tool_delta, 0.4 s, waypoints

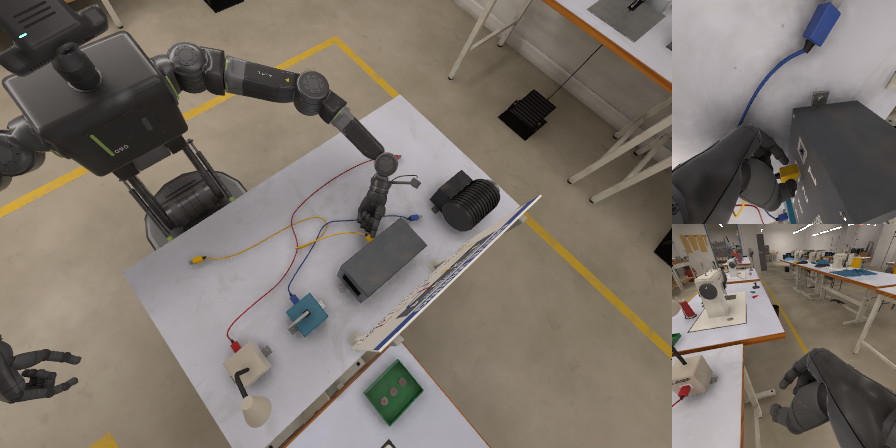R -478 735 -53, 61 79 8, 14 -1 -99, 12, tips 15 28 125, 15 66 126, 7 44 74, -10 40 66, -22 39 60. L 187 877 307, -22 2 -98, 4 -100 -3, 11, tips 14 -29 124, 15 -66 126, 7 -44 66, -10 -42 59, -22 -41 53. Base. Camera 928, 8 93 36, 100 -9 0

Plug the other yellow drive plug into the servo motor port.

R500500500500500500501t500500500i500500500m500500499r500500500l500500500 L472535469499488515501t500501500i500500500m499500506r500501506l500501504 B500500500
